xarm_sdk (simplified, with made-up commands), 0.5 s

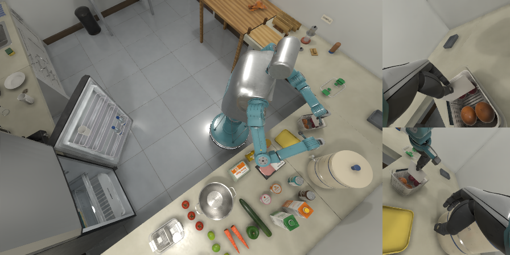R 520 -244 824, 12 7 -99, 86 49 14, 49, tips 15 15 124, 21 79 125, 4 79 125. L 594 22 754, 8 8 -99, -83 -55 -11, 0, tips 15 -40 124, 16 -52 125, 6 -45 63. Base. Camera -114 -768 1974, -17 32 -93, 95 31 -6
right.set_servo_cartesian([520.0, -243.8, 823.9, 172.1, -0.2, 119.9])
right.set_gripper_position(434)
right.move_thumb(15.2, 14.7, 124.3)
right.move_index(21.0, 78.7, 125.4)
right.move_middle(3.6, 78.7, 125.3)
left.set_servo_cartesian([593.7, 22.0, 754.2, -173.4, 1.4, -56.0])
left.set_gripper_position(0)
left.move_thumb(15.1, -40.1, 124.2)
left.move_index(16.5, -52.4, 125.3)
left.move_middle(6.4, -44.8, 63.0)
base.move(0.0, 0.0, 0.0)

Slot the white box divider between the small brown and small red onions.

right.set_gripper_position(433)
right.move_thumb(15.3, 13.9, 124.3)
right.move_index(20.9, 78.5, 125.5)
left.set_servo_cartesian([593.6, 22.8, 731.2, -173.8, 2.0, -56.0])
left.set_gripper_position(4)
left.move_thumb(16.2, -52.3, 119.1)
left.move_index(18.8, -39.7, 120.2)
base.move(0.0, 0.2, 0.0)
